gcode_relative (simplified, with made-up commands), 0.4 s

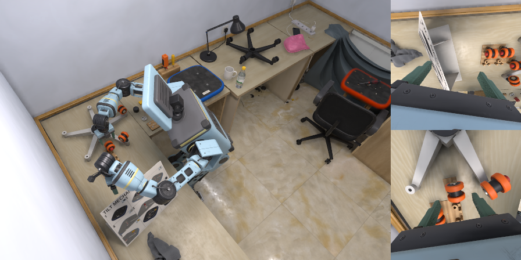R 557 -176 889, 0 0 -100, -95 -32 0, 74. L 571 239 1082, 0 0 -100, 0 -100 0, 110. Base. Camera 483 898 2333, -28 -53 -80, -92 38 7

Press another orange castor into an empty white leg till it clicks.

T1 G91 G1 X45.6 Y83.9 Z-4.1 A0.4 B0.1 C-2.1 S74.5
